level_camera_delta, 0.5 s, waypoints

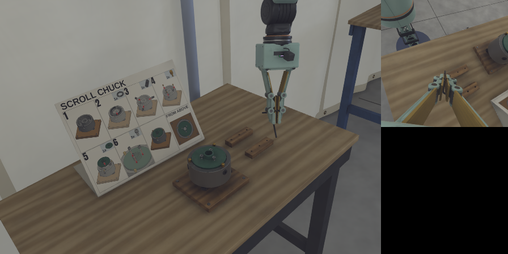R 231 646 992, -5 94 -34, -98 -10 -15, 4. Camera 1597, -5 56 83, 100 8 0

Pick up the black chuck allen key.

R427481480561477518496
